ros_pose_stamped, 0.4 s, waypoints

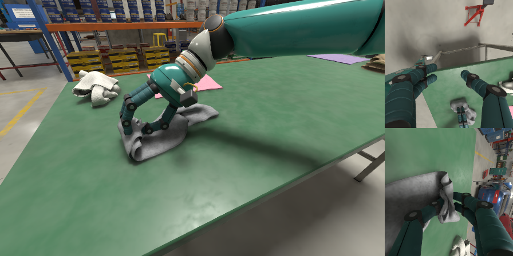R 452 48 864, -20 75 -63, -17 61 77, 9, tips 0 -13 146, 12 13 147, -12 14 147. L 379 341 1001, 0 0 -100, 100 -3 0, 45, tips 0 32 145, 12 -30 146, -12 -31 146. Base. Head -11 37. Camera 193 -17 1045, 78 -16 -60, -20 -98 0
right_pose: {position: {x: 0.4518, y: 0.0478, z: 0.8637}, orientation: {x: 0.121, y: -0.896, z: -0.425, w: 0.056}}
right_gripper: {position: 0.0088}
right_thumb: {thumb_x: 0.0000, thumb_y: -0.0125, thumb_z: 0.1455}
right_index: {index_x: 0.0115, index_y: 0.0132, index_z: 0.1468}
right_middle: {middle_x: -0.0115, middle_y: 0.0136, middle_z: 0.1468}
left_pose: {position: {x: 0.3791, y: 0.3408, z: 1.0008}, orientation: {x: 0.716, y: 0.698, z: 0.001, w: 0.000}}
left_gripper: {position: 0.0453}
left_thumb: {thumb_x: 0.0000, thumb_y: 0.0318, thumb_z: 0.1454}
left_index: {index_x: 0.0115, index_y: -0.0304, index_z: 0.1463}
left_middle: {middle_x: -0.0115, middle_y: -0.0309, middle_z: 0.1463}
base: {forward: 0.0000, left: 0.0000, turn_left: 0.000}
head: {pan: -0.201, tilt: 0.648}

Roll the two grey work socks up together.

right_pose: {position: {x: 0.4530, y: 0.0426, z: 0.8642}, orientation: {x: 0.114, y: -0.850, z: -0.510, w: 0.069}}
right_gripper: {position: 0.0067}
right_thumb: {thumb_x: 0.0000, thumb_y: -0.0113, thumb_z: 0.1452}
right_index: {index_x: 0.0115, index_y: 0.0116, index_z: 0.1460}
right_middle: {middle_x: -0.0115, middle_y: 0.0120, middle_z: 0.1460}
left_pose: {position: {x: 0.3793, y: 0.3410, z: 1.0008}, orientation: {x: 0.716, y: 0.698, z: 0.001, w: 0.000}}
left_gripper: {position: 0.0454}
left_thumb: {thumb_x: 0.0000, thumb_y: 0.0323, thumb_z: 0.1454}
left_index: {index_x: 0.0115, index_y: -0.0304, index_z: 0.1462}
left_middle: {middle_x: -0.0115, middle_y: -0.0309, middle_z: 0.1464}
base: {forward: 0.0000, left: -0.0001, turn_left: 0.000}
head: {pan: -0.202, tilt: 0.646}
